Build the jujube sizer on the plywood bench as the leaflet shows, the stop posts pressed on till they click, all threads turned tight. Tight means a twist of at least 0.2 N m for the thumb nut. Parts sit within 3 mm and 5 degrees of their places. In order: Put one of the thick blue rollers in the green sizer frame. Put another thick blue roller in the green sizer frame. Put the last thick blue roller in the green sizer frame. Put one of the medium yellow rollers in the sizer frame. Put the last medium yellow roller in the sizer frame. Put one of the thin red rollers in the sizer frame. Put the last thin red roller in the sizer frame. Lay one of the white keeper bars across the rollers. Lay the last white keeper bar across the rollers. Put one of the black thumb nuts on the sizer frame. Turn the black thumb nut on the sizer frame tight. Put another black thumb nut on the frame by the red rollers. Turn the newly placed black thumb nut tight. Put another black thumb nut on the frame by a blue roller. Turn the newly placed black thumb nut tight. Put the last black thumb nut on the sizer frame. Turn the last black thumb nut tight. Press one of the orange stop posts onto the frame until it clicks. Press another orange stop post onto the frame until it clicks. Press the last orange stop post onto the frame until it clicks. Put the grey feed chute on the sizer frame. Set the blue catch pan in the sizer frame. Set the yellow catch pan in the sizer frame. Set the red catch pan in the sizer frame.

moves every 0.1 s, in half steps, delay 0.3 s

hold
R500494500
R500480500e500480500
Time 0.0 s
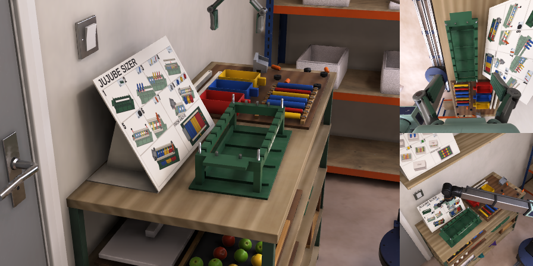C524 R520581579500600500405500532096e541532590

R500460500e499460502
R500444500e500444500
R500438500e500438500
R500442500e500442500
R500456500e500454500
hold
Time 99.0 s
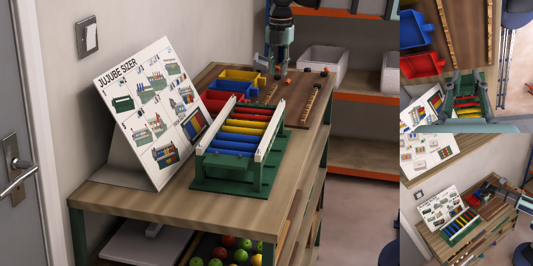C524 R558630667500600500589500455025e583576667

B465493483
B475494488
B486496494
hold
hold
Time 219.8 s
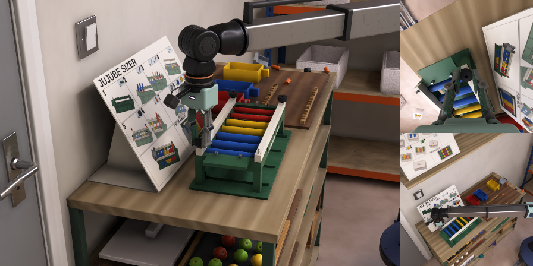C524 R498638554500600500435500576025e519582567

R500500500499648502500
R500500500500648500500
R498500499500648500500
R498500499500644500500
R498500499500630500500
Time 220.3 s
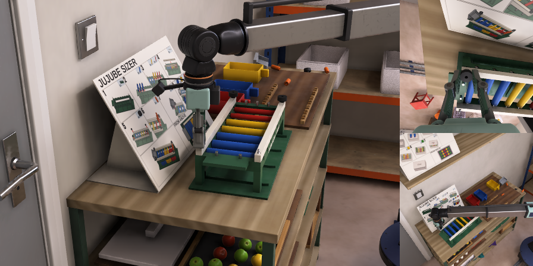C524 R498638554500600500529500596024e519582567

R498500499500608500500
R500500500500572500500
R500500500500542500500
hold
hold
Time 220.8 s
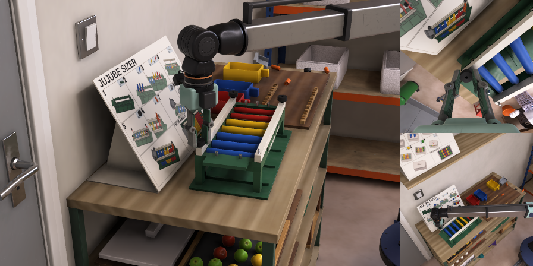C524 R498638554500600500589500546024e519582567

hold
hold
R498500499500504500514
hold
hold
hold
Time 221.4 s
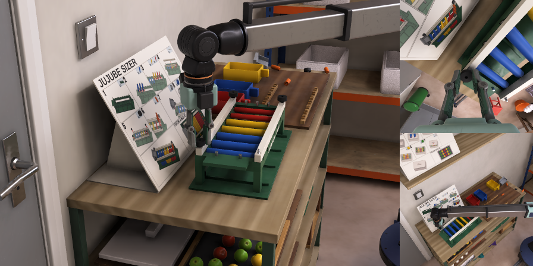C524 R498638554500600500592500539024e519582567

hold
hold
R503474503
R507452511
R523446542497502497500
R537462578496504494500
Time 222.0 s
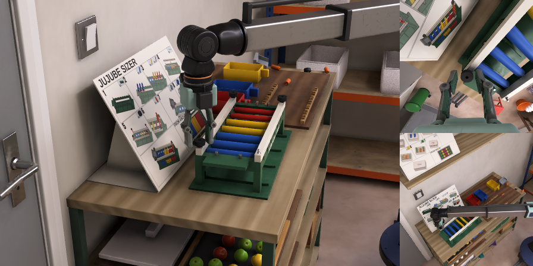C524 R498638554500600500593500538038e519582567

R551482610493506491500
R558492626493506489500
R562496632492508488500
R564498632493508489500
R564500632493508489500
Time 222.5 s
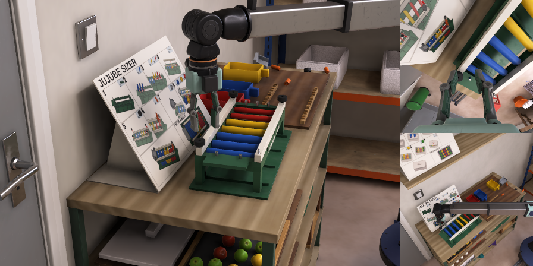C524 R503631566503600498593498536038e524575582

R565500635493508489500
R564500632492508488500
R563500634492508488500
R563500634492508488500
R564500632493508489500
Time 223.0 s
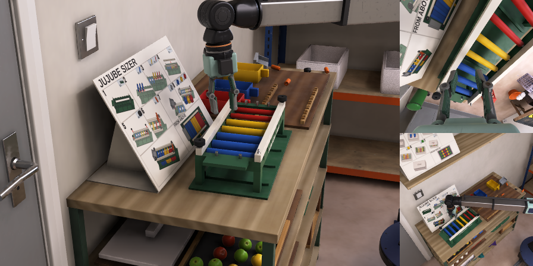C524 R516631592510599492595493531038e534576609

R564500632491508490500
R564500632490508492500
R563500634489506494500
R564502632489506494500
R564504632487506495500
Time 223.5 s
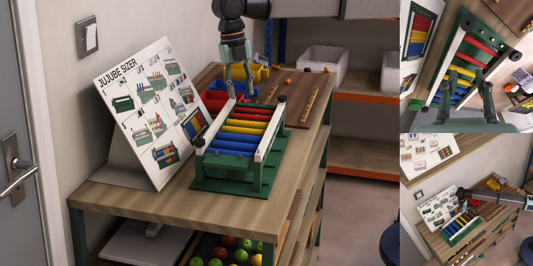C524 R528631618516598485596488526038e544577636

R562508632487508495500
R562512632487508495500
R562516632489508496500
R562518632488508498500
R562518632488508498500
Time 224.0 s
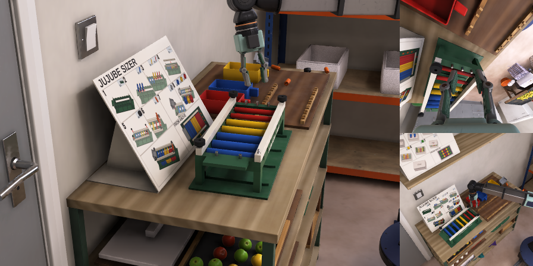C524 R541631644519595476596487523038e556579664

R562518632486508497500
R562520632487506495500
R562520632488506498500
R562520632488506498500
R562518632487508500500
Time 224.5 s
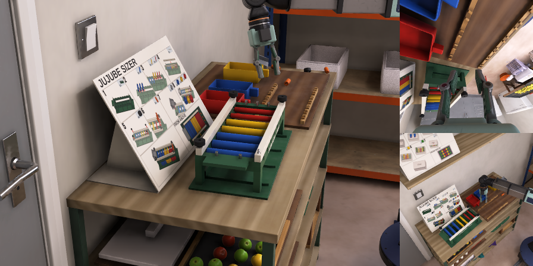C524 R553635670519592467597487519038e568583691

R562520632487508500500
R562520632489508502500
R562520632490506505500
R562518632489506507500
R562518632489508507500
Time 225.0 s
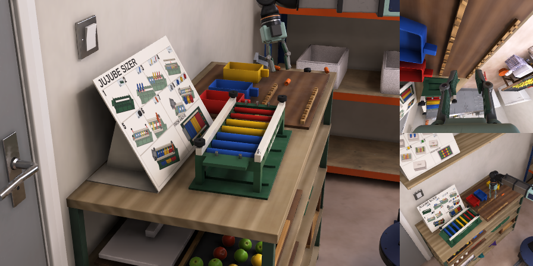C524 R565639695518589457598487515038e581588717

R562520632490508505500
R562520632488508504500
R562520632488508504500
R562520632488508504500
R562520632490506505500
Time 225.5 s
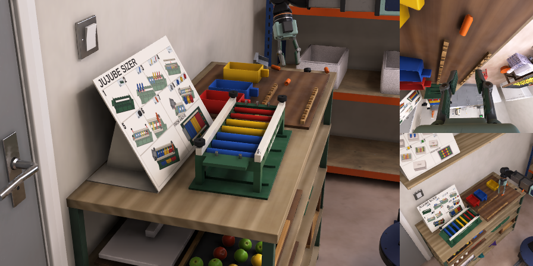C524 R577642721512586450599492511038e594593743

R560520631490506505500
R560518631490506505500
R559520628490508505500
R554522618490506505500
R548526601492506504500
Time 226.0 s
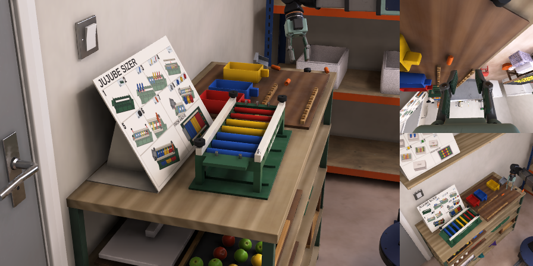C524 R589646747506581442600497506038e607598768

R535530573495504502500
R521534546497502501500
R511534523
R505532510
R502522505500500500500
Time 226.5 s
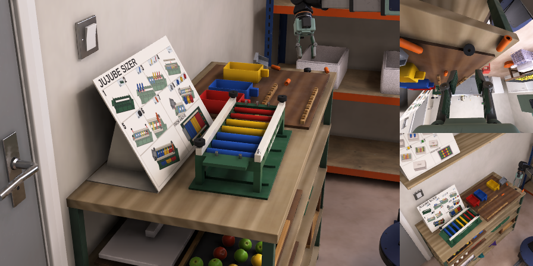C524 R599651768501577437600500502038e616604787

hold
hold
hold
hold
R499506497502500501500
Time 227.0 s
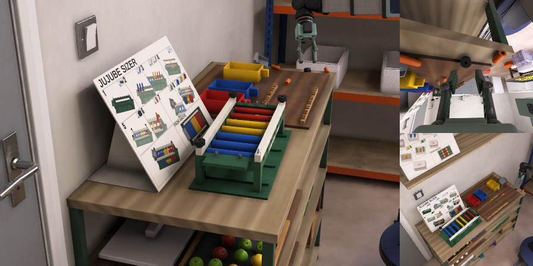C524 R600656770501577436600500502038e616608788

R499514497504500500500
R499528497509500499500
R499536497511500500500
R499536497513500500500
R501530498
R501520498506500500500
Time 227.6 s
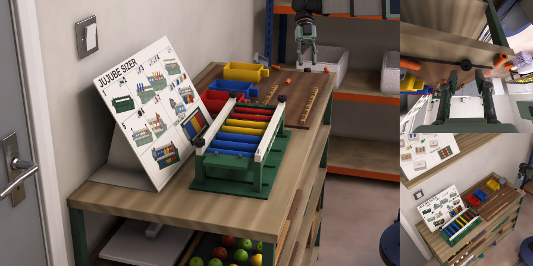C524 R599659769501579439600500502038e616610787

hold
hold
R500500500502500501462
hold
hold
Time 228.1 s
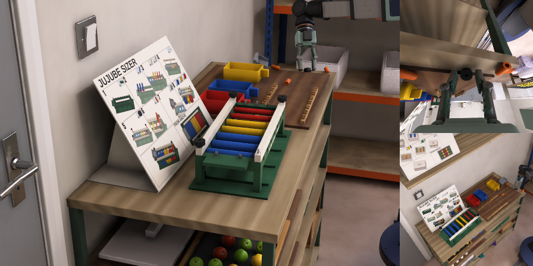C524 R600663769501582443600500502038e616612784

hold
hold
hold
R500478500
R499454497500498500500
R493430478500488504500
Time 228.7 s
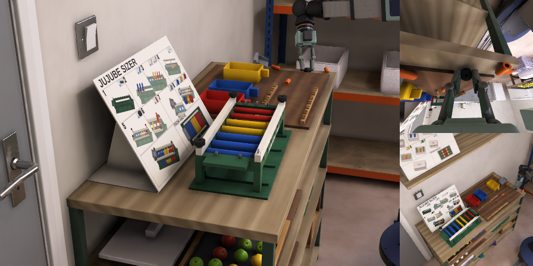C524 R600663769501582443600500502024e617612784

R486424452502472511500
R475436416502452522500
R469454388504434529500
R463468369505424534500
R459474361504418536500
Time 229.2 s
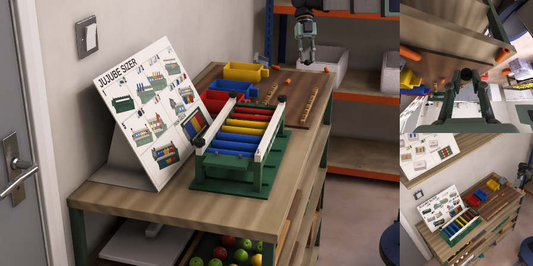C524 R598652763504583444599505514024e614602778

R458478359503418537500
R460478360501416537500
R460478360500416534500
R460478360500416534500
R458478359498416533500
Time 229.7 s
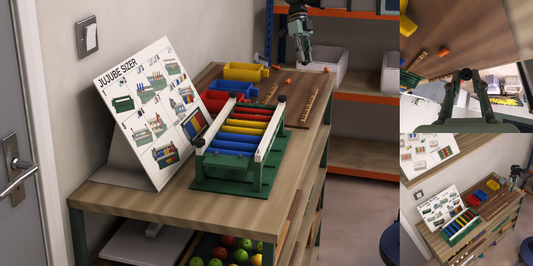C524 R590646737512587452574525562024e605595752

R458478359498414533500
R458478359497414531500
R458478359497414531500
R458478359495414530500
R458478359496414528500
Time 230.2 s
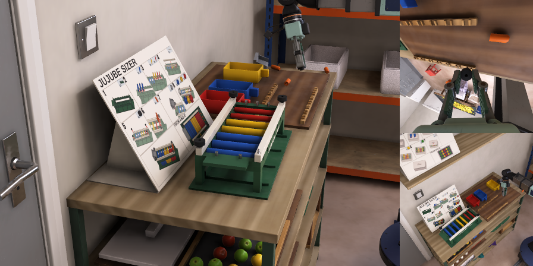C524 R582642709518590461521536591024e595590724

R458478359494414528500
R458478359495414526500
R458478359495412526500
R458476359493412525500
R458476359493412525500
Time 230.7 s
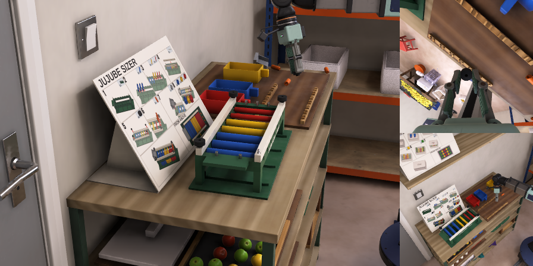C524 R574638682521593470460536584024e587585697

R458478359494412523500
R458478359494412521500
R456478358492412521500
R456478358492412521500
R458482361493410519500
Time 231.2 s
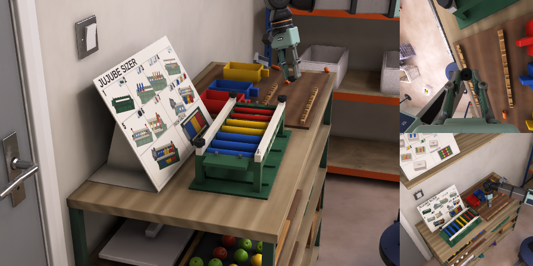C524 R565633654521596480415528544024e578580669

R458486359493410519500
R458490359494410517500
R456492358494410517500
R456494358494410517500
R456494358494410515500
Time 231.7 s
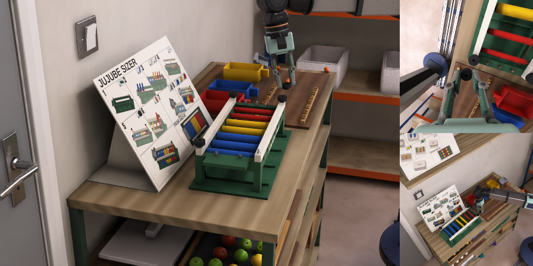C524 R557630627518598488402516486024e570576641

R458494359494410515500
R458494359495410513500
R458494359495410513500
R456494358495410513500
R456496358495410513500
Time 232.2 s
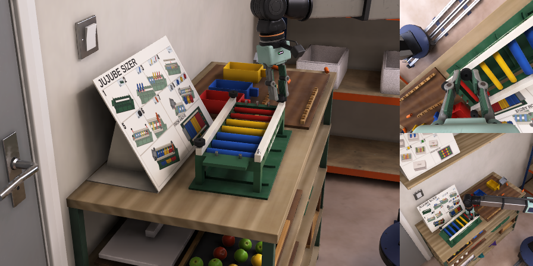C524 R548629599514599494428506431024e563574613

R457496356497410514500
R456496358498410512500
R456494358498410512500
R458494361498410510500
R462498371498416510500
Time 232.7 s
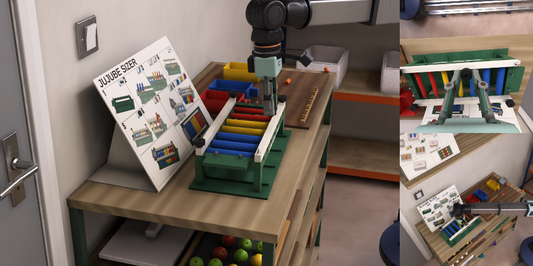C524 R540628571507600499480500402024e557573586

R467504388499428508500
R475516416499446508500
R483526447498466506500
R491530471499482504500
R496530488499492502500
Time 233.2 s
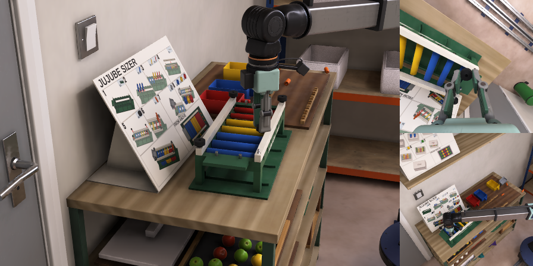C524 R532628547501600501533500406024e552573562

hold
R500512500
R500504500
hold
hold
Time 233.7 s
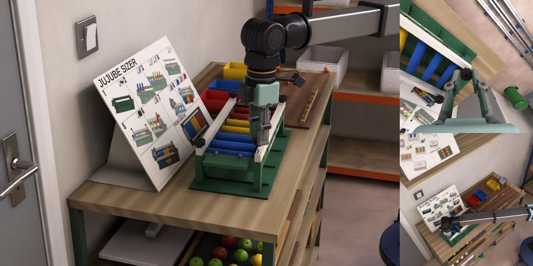C524 R531633544500600500541500409024e551577559

R500504500
R502510501
R502514501
R502518501
R502518501
R500516500500504500500
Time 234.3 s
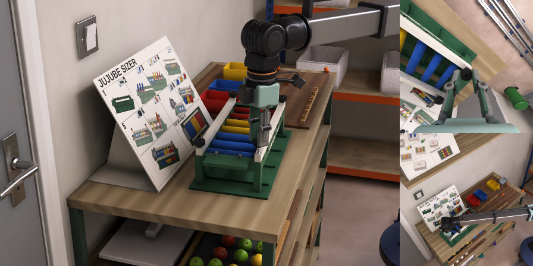C524 R531634544500600500541500409024e552578559

R500512500500526500500
R500508500500554500500
R500508500500592500500
R500508500500622500500
R500508500500642500500
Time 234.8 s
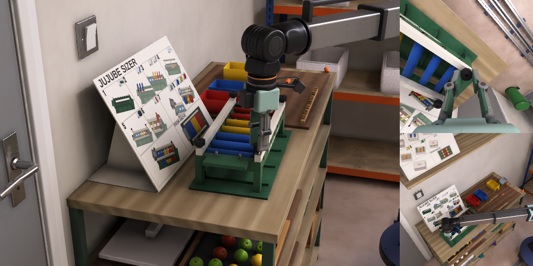C524 R532636544499600500535500406024e552580559

R500508500500650500500
R500508500500652500500
R500508500500654500500
R500508500500654500500
R500508500500654500500
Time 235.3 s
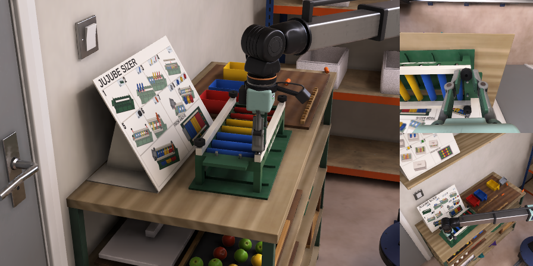C524 R532636544500600500454500411024e551580559

R500508500500654500500
R500508500501654498500
R500508500501654498500
R499508502501654498500
R499508502501654498500
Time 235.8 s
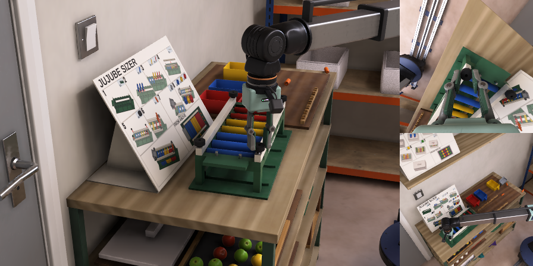C524 R532636544499600500400499493024e552580559

R500506500500654500500
R500506500500654500500
R500506500500654500500
R500506500500654500500
R500506500500654500500
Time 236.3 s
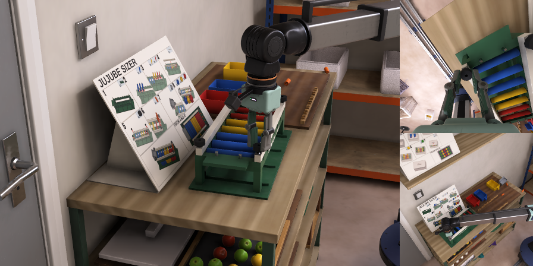C524 R532636544499600500451500587024e552580559

R499506502500654500500
R499506502500654500500
R499506502500654500500
R499506502500656500500
R501506503500656500500
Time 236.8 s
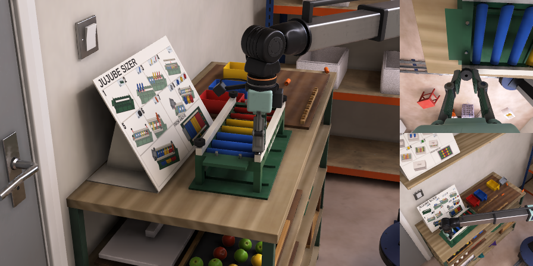C524 R532636544500600500540500591024e551580559

R501506503500654500500
R501506503500654500500
R501506503500650500500
R501506503500636500500
R502506501500612500500
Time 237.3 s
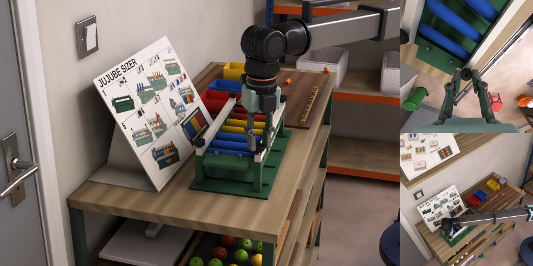C524 R532636544500600500599500512024e551580559

R502506501500574500500
R502506501500542500500
hold
hold
hold
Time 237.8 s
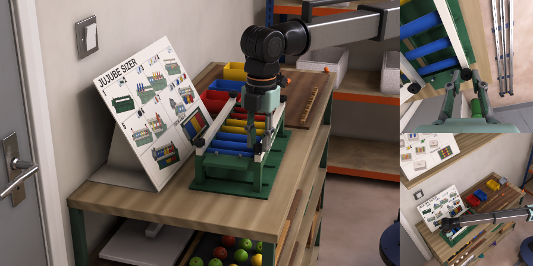C524 R531636544500600500580500439024e551580559

hold
R502506501500500500510
hold
hold
hold
R500500500500496500500
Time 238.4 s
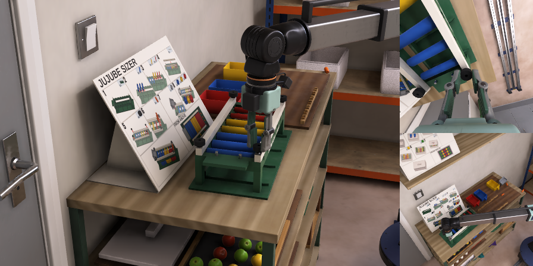C524 R531636544500600500576500435024e551580559

R499500502500474500500
R499500502500444500500
R500500500500406500500
R500500500500378500500
R500500500500360500500
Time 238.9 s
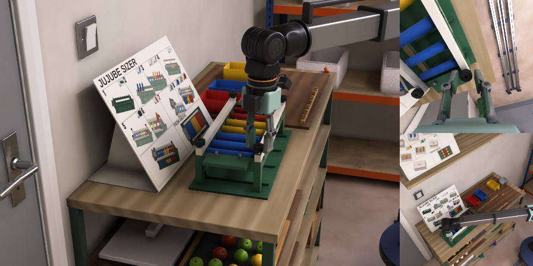C524 R532637544500600500580500440034e552581559

R500502500500352500500
R500502500500348500500
R500502500500346500500
R500500500502346501500
R500500500502346501500
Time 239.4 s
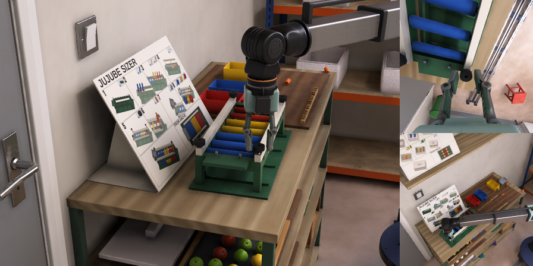C524 R532637544500600500598500520034e552581559

R500500500502346501500
R500500500501346498500
R500500500501346498500
R500502500501348498500
R500502500500348500500
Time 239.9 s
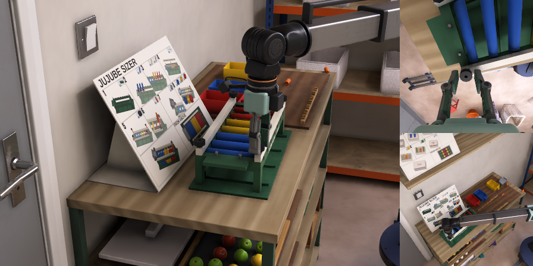C524 R532637544499600500533500595034e552581559

R500502500500346500500
R500500500500346500500
R500500500500346500500
R500500500500346500500
R500500500500346500500
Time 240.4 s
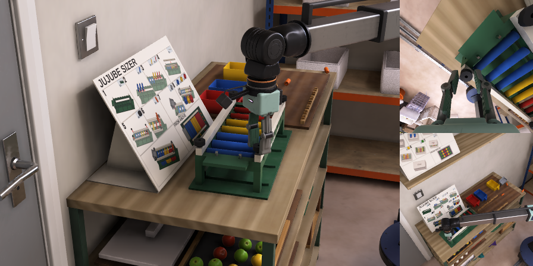C524 R532637544500600500436500576034e552581559

R500500500500346500500
R500500500500346500500
R500502500500346500500
R500502500500346500500
R500502500500348500500
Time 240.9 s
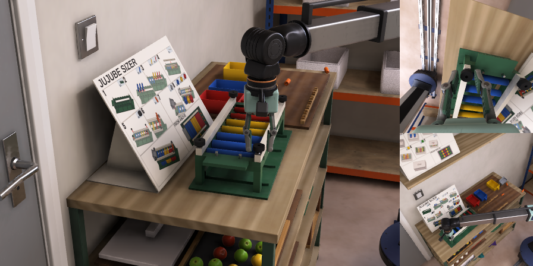C524 R532637544500600500401500483034e551581559

R500500500500348500500
R500500500500346500500
R500500500500350500466
R500500500500366500500
R500500500500394500500
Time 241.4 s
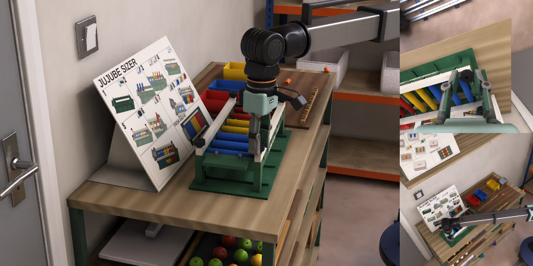C524 R532638544500600500464500407034e551581559

R500500500500452500500
R500500500500514500500
R500500500500576500500
R500500500500618500500
R500500500500640500500
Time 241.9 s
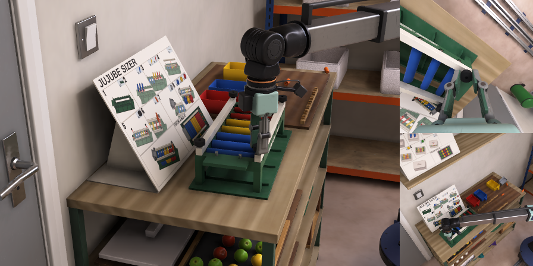C524 R532638544500600500534500406024e551581559

R500500500500648500500
R500500500500652500500
R499500502502654501500
R499500502502654501500
R499500502502654501500
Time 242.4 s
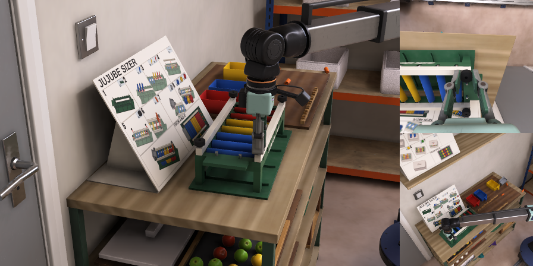C524 R532638544500600500456500410024e551581559

R499500502500654500500
R499500502500654500500
R501500503500654500500
R501500503500654500500
R501500503500654500500
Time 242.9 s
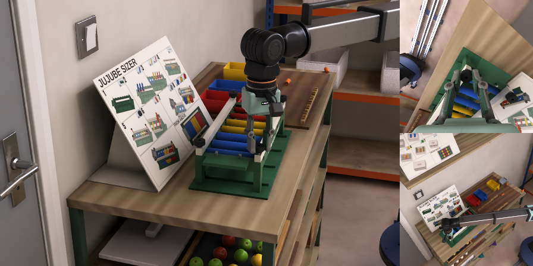C524 R532638544500600500400500492024e551581559

R501500503500654500500
R501500503500654500500
R502500501500654500500
R502500501500654500500
R502500501500654500500
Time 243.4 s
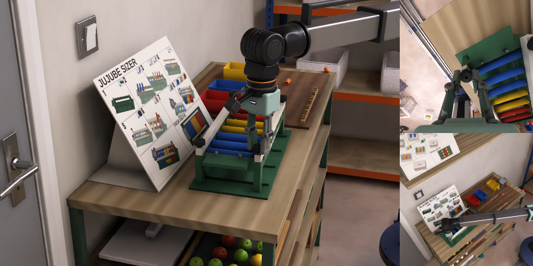C524 R531638544500600500442500581024e551581559

R502500501500654500500
R502500501500654500500
R502500501500654500500
R502500501500652500500
R502500501500652500500
